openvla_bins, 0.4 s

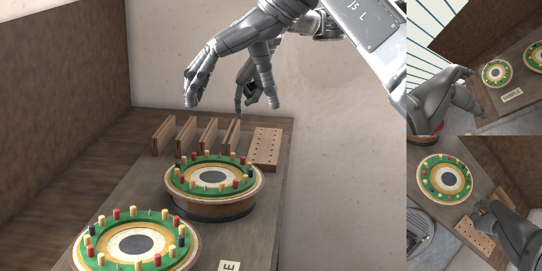R 150 -80 1254, 39 85 36, -92 34 18, 0, tips 33 78 94, 29 110 122, 5 40 64, -10 37 59, -22 37 55. L 46 -54 716, 0 92 39, 98 8 -20, 96, tips 15 12 123, 21 -106 124, 4 -106 125, -13 -107 122, -28 -104 102. Base. Camera 620, 0 -92 -39

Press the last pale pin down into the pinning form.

128 128 128 128 128 128 191 115 60 152 122 125 130 127 174 177 124 165 179 126 144 168 128 128 128 128 128 128 255 128 128 128 128 128 128 128 128 128 128 128 128 128 128 128 128 128 128
